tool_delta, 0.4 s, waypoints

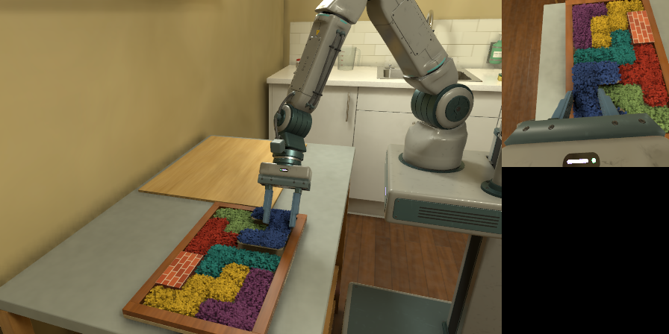R 53 415 680, -17 83 -53, -95 0 30, 47. Base. Camera 469, -1 39 92, 100 2 0

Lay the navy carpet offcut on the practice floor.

R493500510500500500490 B500500500
